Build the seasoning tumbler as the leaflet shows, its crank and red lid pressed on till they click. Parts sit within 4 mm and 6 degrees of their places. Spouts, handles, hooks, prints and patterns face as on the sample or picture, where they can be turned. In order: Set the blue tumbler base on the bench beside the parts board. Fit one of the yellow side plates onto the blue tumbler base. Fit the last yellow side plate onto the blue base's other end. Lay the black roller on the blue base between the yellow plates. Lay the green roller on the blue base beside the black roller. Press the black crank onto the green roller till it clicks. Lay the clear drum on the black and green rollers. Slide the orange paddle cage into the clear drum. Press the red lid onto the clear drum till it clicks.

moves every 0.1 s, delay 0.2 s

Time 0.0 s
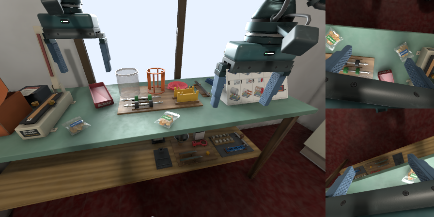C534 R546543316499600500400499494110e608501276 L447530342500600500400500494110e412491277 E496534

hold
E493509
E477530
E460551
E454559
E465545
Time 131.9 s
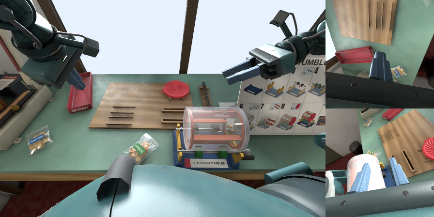C548 R544558331415553501513518597040e630538267 L442560324491594533480531407000e394491256 E485548

R466525533505496482500e469500556
R468527532505495482500e464499552
R469529532504495482500e459497549
R470530532503495481500
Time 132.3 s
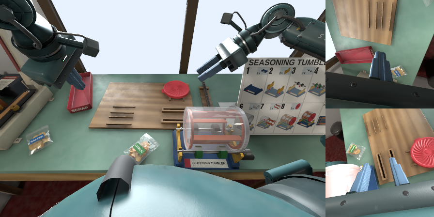C548 R530566345432573502511508599040e619539293 L442560324491594533480531407000e394491256 E485548

R470531531503495481500
R472532531503495482500
R473532531503495482500
R475533531502494482500
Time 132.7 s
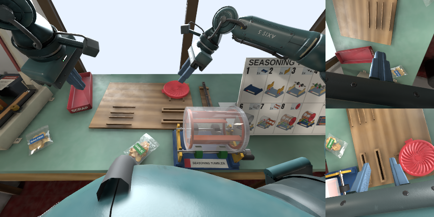C548 R517578359453588501505502600040e601538312 L442560324491594533480531407000e394491256 E485548

R475533532502494481500
R478533533502494482500
R481531533501494483500
R488527530500495485500
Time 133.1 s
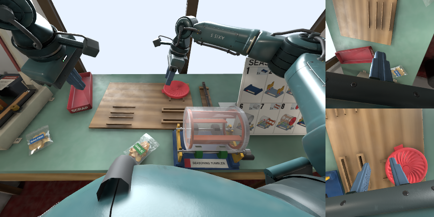C548 R505592372477597500497499600040e576538325 L442560324491594533480531407000e394491256 E485548

R494520524500496489500
R499511514501497494500
R502504506
hold
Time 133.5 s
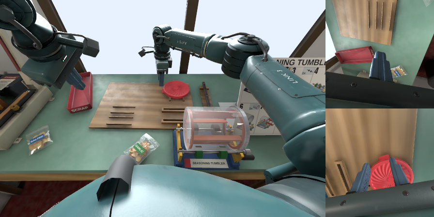C548 R499603384497600499489500599040e549541327 L442560324491594533480531407000e394491256 E485548

hold
R502510500500499500500
R503521500500497499500
R504529500500496499500
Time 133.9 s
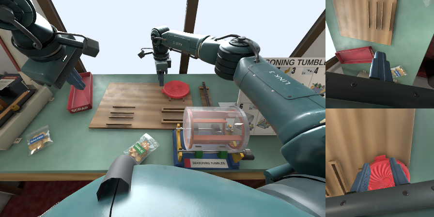C548 R500604386499600500488500599040e546542327 L442560324491594533480531407000e394491256 E485548

R503529500500497500500
R502524499
R501516500
R500509500
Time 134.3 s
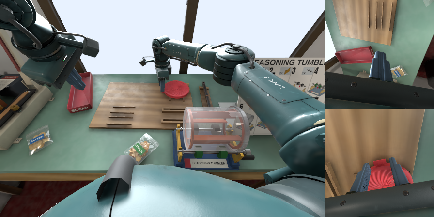C548 R501614386500600500483500599040e546547327 L442560324491594533480531407000e394491256 E485548

R500505500
hold
hold
R500500500500500500460
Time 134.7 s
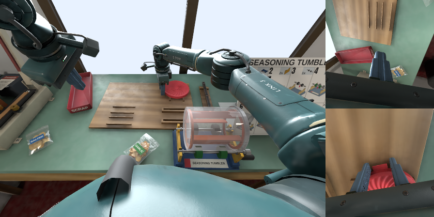C548 R501619386500600500483500599040e545549327 L442560324491594533480531407000e394491256 E485548

hold
hold
hold
hold
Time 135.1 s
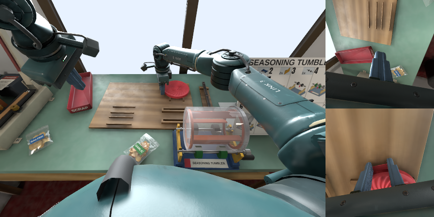C548 R501619386500600500483500599030e545549327 L442560324491594533480531407000e394491256 E485548

hold
R500489500
R501478499
R504473495500500503500
R508473490499500507500
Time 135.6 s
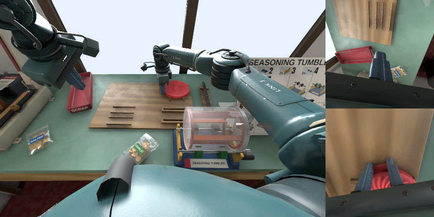C548 R501618385500600500483500599029e545549327 L442560324491594533480531407000e394491256 E485548

R515468485498503511500
R518461480497506514500 L502500500500501500500
R521459476496507515500 L508503497498505501500
R522458474496506515500 L517506495497510501500
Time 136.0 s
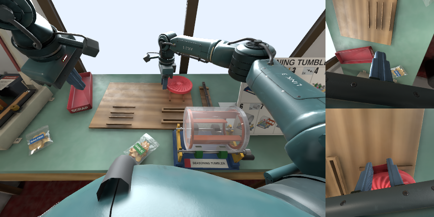C548 R504605382491600500485499599029e560543327 L442560324491594533480531407000e394491256 E485548

R523459473496506515500e553489482 L525508494496514501500e504501507
R523459473495506515500 L529510492495517501500e513499514
R524460472494506515500 L531510491494518502500
R525460472494506515500 L532510491495518501500
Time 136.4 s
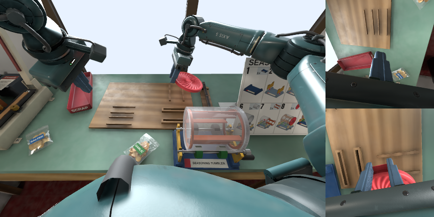C548 R513588371469595498494501600029e584538322 L448561322494595530468527409000e396491259 E485548

R526462471494506515500 L532511491495519500500
R526462471494506515500 L532510491495519500500
R527463470493506515500 L532510492496519500500
R529465469493505515500 L532510492496519499500
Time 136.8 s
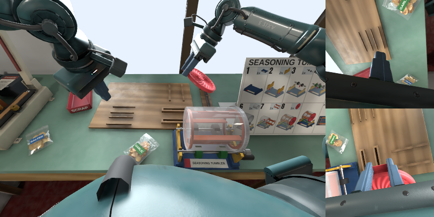C548 R523571359449586495503508600029e603537310 L462566318499597524445520419000e401492266 E485548

R530469467493505515500 L531510492496519499500
R532472466493504515500 L531510491497519499500e516506516
R534478465492504515500 L532511491497519499500e517506516
R536485464492504515500 L532510491497519498500
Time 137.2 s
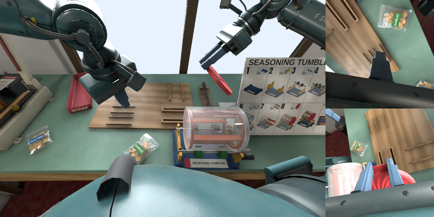C548 R535557346432573493509517598029e618537294 L475570315505598517424515436000e407496274 E485548

R537495465492504515500 L532510492497518498500
R537505466492503515500 L531510491498519498500
R537517469491503515500 L531510491498519497500
R536524472491503515500e507500453 L531510492498519497500
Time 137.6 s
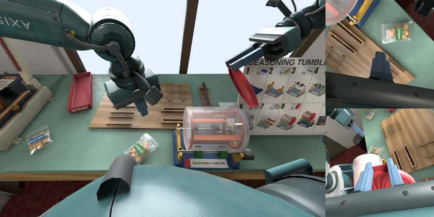C548 R549550331417556492510529595029e629538272 L488575311511599510410514459000e415499281 E485548

R534527475492503515500e503502461 L531510492499518497500
R534526478492502514500 L530509492499518496500
R530521481493501511500 L525508493499515496500
R524514486495501507500 L518506495499512497500
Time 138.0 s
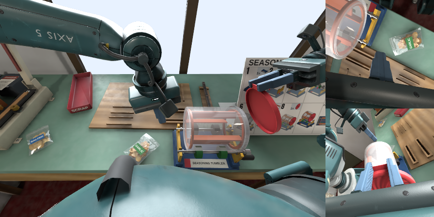C548 R564559318407535490506542590029e632538251 L502579307517599504403517485000e422505288 E485548

R514507492497500503500 L510503497
R505503497 L503501499500502500500
hold
R499500500500500500500
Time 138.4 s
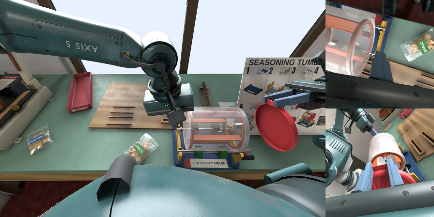C548 R574565312403523490502550587029e632537245 L510581305521598499402521502000e427510291 E485548

hold
hold
R488501503500502503500 L502501500
R476502505500504505500 L503502500
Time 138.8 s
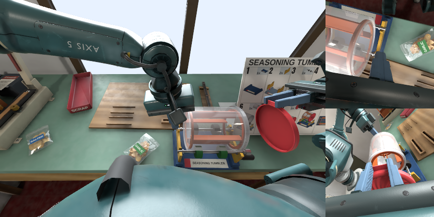C548 R574566312403523489502550587029e632537245 L510581305521598500402521502000e427510291 E485548

R467502505499505507500 L504503500
R465502505499505507500 L504503500e506497500
R468503504500503506500 L505503500e505497500
R475504502500502503500 L505503500
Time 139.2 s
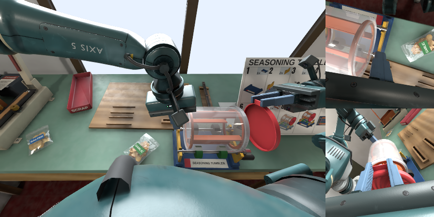C548 R564566314401515494503551586029e632537246 L511582305521598499402521502000e428510291 E485548

R482503501500501501500 L504503500
R488502500 L503503499
R494502499 L503502500
R498503498500501501500 L502502500
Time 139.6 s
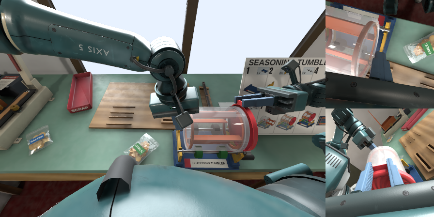C548 R555568315401511497503551586029e632538249 L513583305521598499402521502000e430510292 E485548

R500503498500502504500 L501501500
R500501499500504507500
R499500501500504507500
R498499501500504505500
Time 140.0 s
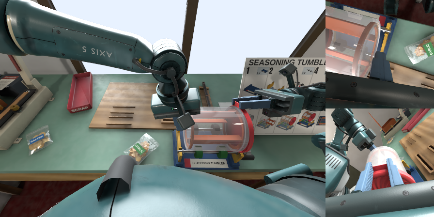C548 R553569314400507499502551586029e632538249 L514584305521598499402521502000e431510292 E485548

R498499501500502503500
hold
hold
hold
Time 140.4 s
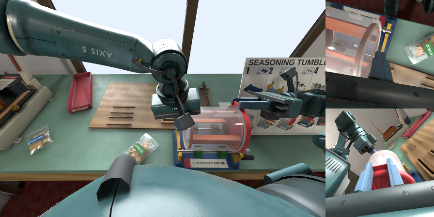C548 R552568314400501503503551586029e632539249 L514584305521598500402521502000e431510292 E485548

R500500500500500500510
R500500500500500500508
hold
hold
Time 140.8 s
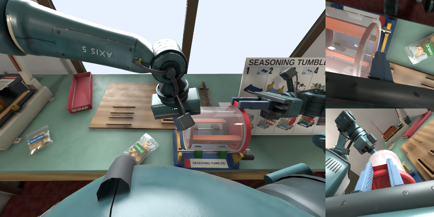C548 R552568314400501503503551586033e632539249 L514584305521598500402521502000e431510292 E485548

hold
hold
R511500499 L502500500
R521503498501500501533e501502491 L503500500
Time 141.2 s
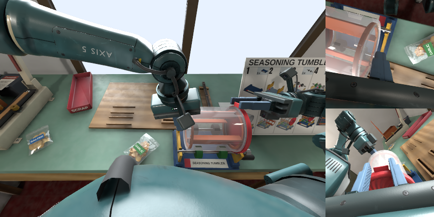C548 R552568314400501503503551586037e632539249 L514584305521598500402521502000e431510292 E485548

R521515491e501502490 L504500500
R514528484500500500500e501501492 L504500500
R507535480 L504500500
R501535480500500500500 L504500500
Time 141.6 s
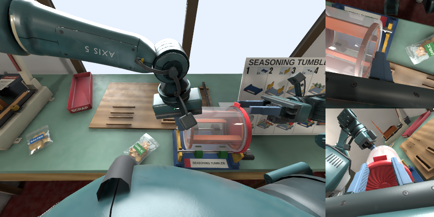C548 R559572312400500503502550587052e632539246 L515584305521598500402521502000e432510292 E485548

R494526486 L504500500
R488515493 L504500500
R486506497 L508500500
R486502499 L513500499
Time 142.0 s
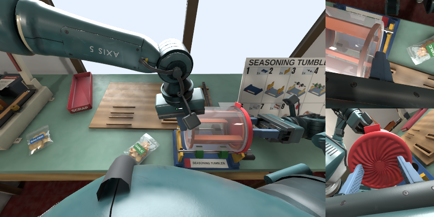C548 R559585305400500503502550586070e632539246 L516584305520598500402520502000e434510293 E485548

R484501499 L519500499
R479501499 L523501499
L523501499
R500501501500500500500 L500501501500500500500
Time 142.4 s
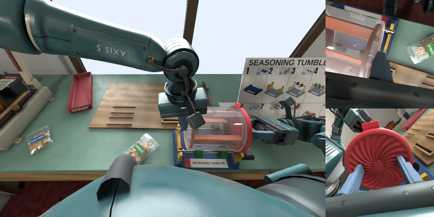C548 R557585305400500504503550586070e632539248 L517584306516599500401516501000e436510293 E485548

L500501501
hold
hold
hold
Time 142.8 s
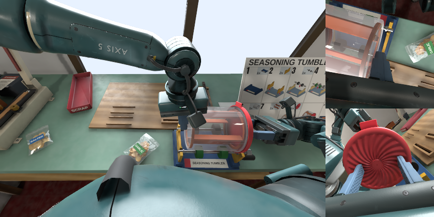C548 R557586304400499504503550586070e632539248 L516584306515599500401515501000e437510293 E485548

R497495498500499500500 L509497499500500496500
R494493496497499500500 L515494498500501494500
R493493496487498501500 L515493497500501494500
R491495497475498502500
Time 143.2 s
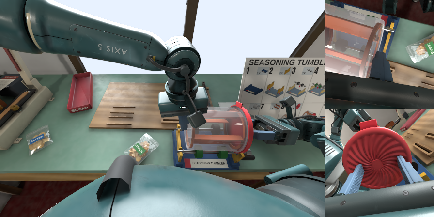C548 R558585304400501504504550586070e632539247 L517584306517599500401517501000e437510293 E485548

R489496499462498502500 L511498499
R489497499453499502500
R489497499448499502500
R489497499447498503500
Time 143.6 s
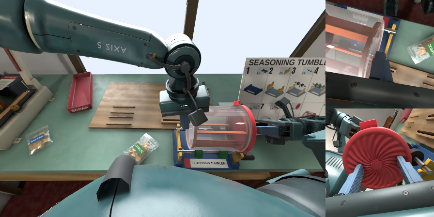C548 R558584304400501504503580560070e632537247 L517583305517598499402517501000e436510293 E485548

R489497499447498503500
R489496499448499503500e500496506
R489496499448499503500e500498505
R489496500448499503500
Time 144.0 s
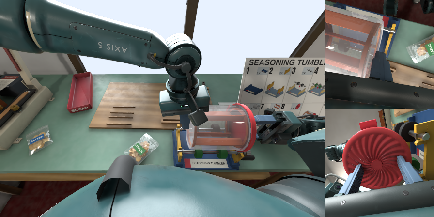C548 R558585303400501503501600490070e632533251 L517583305517599499401517501000e437510293 E485548

R489497500448499503500
R489497500448499503500
R489497500448500503500
R489496501449500503500
